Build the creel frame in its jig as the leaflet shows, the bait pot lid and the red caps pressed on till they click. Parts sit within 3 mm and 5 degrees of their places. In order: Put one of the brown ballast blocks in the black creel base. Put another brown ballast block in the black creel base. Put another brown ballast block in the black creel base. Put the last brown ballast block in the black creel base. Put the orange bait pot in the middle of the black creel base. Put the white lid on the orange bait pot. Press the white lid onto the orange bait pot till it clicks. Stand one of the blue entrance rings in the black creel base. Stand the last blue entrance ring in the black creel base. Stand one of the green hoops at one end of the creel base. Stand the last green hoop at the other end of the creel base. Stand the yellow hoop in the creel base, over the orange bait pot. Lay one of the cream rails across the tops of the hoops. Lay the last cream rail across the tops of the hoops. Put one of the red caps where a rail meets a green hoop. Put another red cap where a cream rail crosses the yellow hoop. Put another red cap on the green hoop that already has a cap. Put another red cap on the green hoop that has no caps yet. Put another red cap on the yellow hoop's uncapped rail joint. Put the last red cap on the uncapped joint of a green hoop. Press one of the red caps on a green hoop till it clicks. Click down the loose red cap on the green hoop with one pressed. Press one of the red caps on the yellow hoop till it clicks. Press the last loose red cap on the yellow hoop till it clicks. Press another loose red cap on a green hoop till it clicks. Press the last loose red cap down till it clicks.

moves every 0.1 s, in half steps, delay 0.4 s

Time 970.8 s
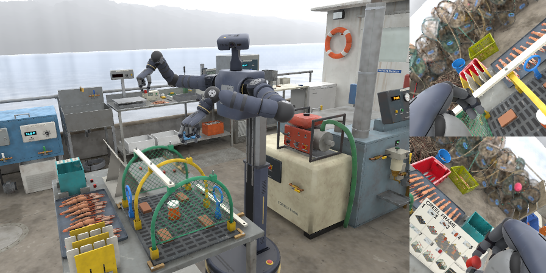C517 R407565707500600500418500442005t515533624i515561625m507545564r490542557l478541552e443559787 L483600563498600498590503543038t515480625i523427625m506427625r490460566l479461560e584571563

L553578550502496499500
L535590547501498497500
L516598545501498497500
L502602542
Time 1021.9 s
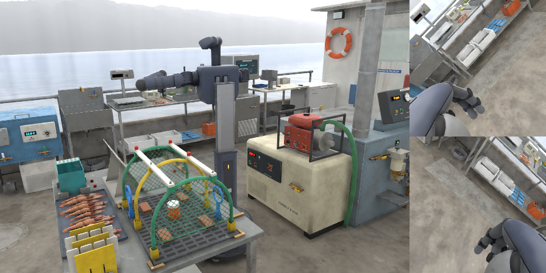C517 R484611925506599489447513584019t515523624i516571625m506544574r490540566l479539559e577569923 L407604900499600500525501403038t515479624i524427625m507427625r490460566l479461560e383567804

L497500497 B563505572
B565505574
L497500497 B568505575
R497500499 B570505576
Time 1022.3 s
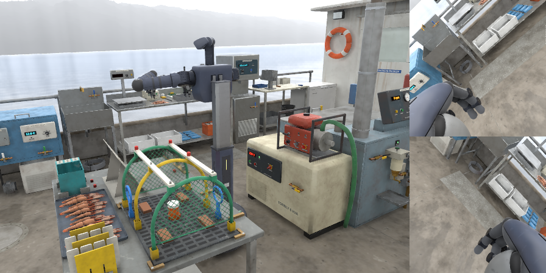C517 R453612939508599490433513573019t515523624i516571625m506544574r490540566l479539559e546569952 L382604900499600500543500410038t515479624i524427625m507427625r490460566l479461560e376567799

B571506579
B571506580
B571506578
B571506577
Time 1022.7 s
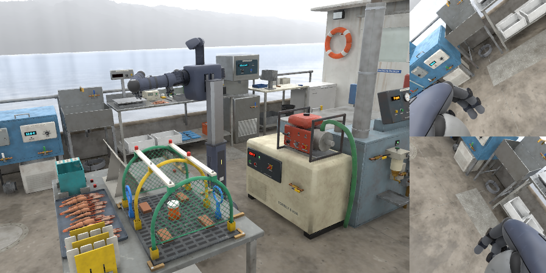C517 R413611946510599492418513555019t515523624i516571625m506544574r490540566l479539559e501569979 L352604891499600500562500422038t515479624i524427625m507427625r490460566l479461560e370567792

B571506577
B569506576
B568505574
B566505572
